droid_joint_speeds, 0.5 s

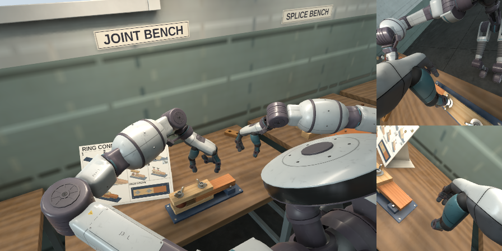R joints 151 70 -107 127 78 -65 46, 648 -256 1039, 0 0 -100, 97 26 0, 60, tips 22 17 154, 34 98 155, 9 98 155. L joints 136 40 -90 106 135 -75 -61, 590 16 1081, 1 -3 -100, 56 83 -2, 45, tips 21 -13 153, 22 -103 155, 9 -55 93. Torso joints 352. Base. Camera -76 387 1702, 80 -37 -48, -45 -89 -7

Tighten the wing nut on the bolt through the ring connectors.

done
